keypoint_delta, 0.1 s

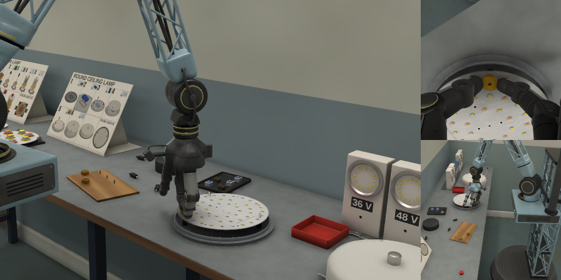R -49 510 1219, 0 100 0, -30 0 95, 17, tips 0 -23 176, 30 108 170, 0 18 177, -30 114 166. Camera 570, 1 27 96, 100 -2 0

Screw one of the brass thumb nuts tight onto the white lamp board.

R500500501485500514516500486t500512496i500501499m500485494r500492505
